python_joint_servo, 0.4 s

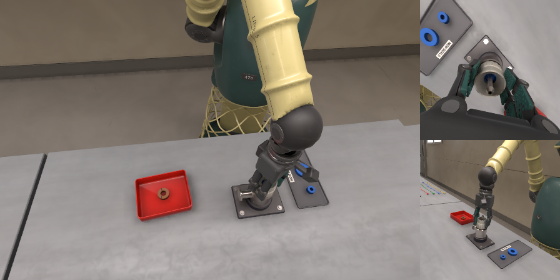R joints 151 -8 32 103 -11 -48 165, 646 113 964, 1 1 -100, 81 -59 0, 51. Torso joints 505. Base. Camera 931 20 1498, -57 -13 -81, -26 96 4
arm.servo_j([2.639, -0.145, 0.556, 1.803, -0.195, -0.835, 2.883])
arm.gripper.move(0.051)
torso.move(0.505)
base.move(0.000, 0.000, 0.000)

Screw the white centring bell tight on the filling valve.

arm.servo_j([2.636, -0.146, 0.558, 1.801, -0.203, -0.839, 2.870])
arm.gripper.move(0.070)
